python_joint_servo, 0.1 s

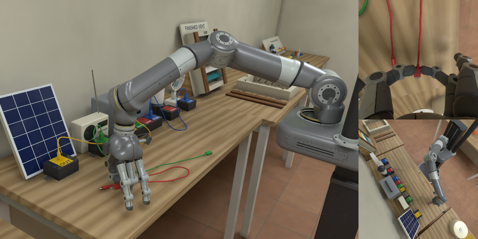R joints -20 73 60 69 143 -78 120, 495 550 47, -2 8 -100, -95 32 5, 10, tips 0 -18 157, 30 96 176, 0 15 160, -30 99 175. Torso joints 795. Base. Camera -93 1257 646, 46 -81 -37, -85 -52 9
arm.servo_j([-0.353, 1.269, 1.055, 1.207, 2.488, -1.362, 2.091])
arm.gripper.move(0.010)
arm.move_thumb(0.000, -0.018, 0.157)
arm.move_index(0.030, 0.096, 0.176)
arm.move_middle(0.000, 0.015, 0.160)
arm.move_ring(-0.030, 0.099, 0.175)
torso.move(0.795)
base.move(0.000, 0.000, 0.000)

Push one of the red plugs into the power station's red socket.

arm.servo_j([-0.333, 1.239, 1.070, 1.219, 2.520, -1.391, 2.077])
arm.gripper.move(0.000)
arm.move_thumb(0.000, 0.003, 0.143)
arm.move_middle(0.000, -0.021, 0.132)
arm.move_ring(-0.030, 0.100, 0.175)
